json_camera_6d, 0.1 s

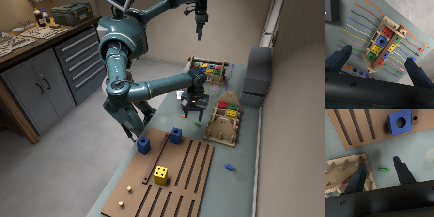R 140 37 899, 3 77 64, -93 -22 31, 55. L 219 -450 1194, 3 76 65, 5 -65 76, 110. Base. Camera 1599, -3 -76 -65
{"right": {"position": [0.140, 0.037, 0.899], "rotation": [-0.375, 0.605, -0.702, -0.926, -0.217, 0.308], "gripper": 0.055}, "left": {"position": [0.219, -0.450, 1.194], "rotation": [-0.998, -0.006, 0.057, 0.047, -0.647, 0.761], "gripper": 0.110}, "base": [0.000, 0.000, 0.000]}

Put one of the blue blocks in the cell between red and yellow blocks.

{"right": {"position": [0.095, 0.059, 0.891], "rotation": [-0.375, 0.606, -0.702, -0.927, -0.221, 0.304], "gripper": 0.055}, "left": {"position": [0.219, -0.450, 1.194], "rotation": [-0.998, -0.005, 0.058, 0.047, -0.647, 0.761], "gripper": 0.110}, "base": [0.000, 0.000, 0.000]}
